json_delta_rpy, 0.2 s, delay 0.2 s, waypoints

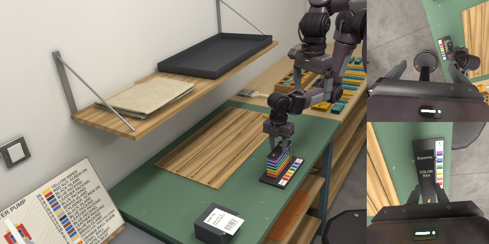R 490 -184 125, 0 0 -100, -42 91 0, 39. L 512 -5 445, 0 0 -100, 0 -100 0, 110. Base. Camera 1275 714 909, -35 -81 -47, -88 45 -13

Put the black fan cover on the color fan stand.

{"right": {"position": {"x": -0.3, "y": -0.1, "z": -9.7}, "rotation": {"roll": -0.4, "pitch": 0.0, "yaw": 0.1}, "grip": 0.27}, "left": {"position": {"x": 0.0, "y": -0.5, "z": 0.0}, "rotation": {"roll": 0.0, "pitch": -0.1, "yaw": 0.0}}, "base": {"forward": 0.2, "left": 0.1, "turn_left": 0.0}}
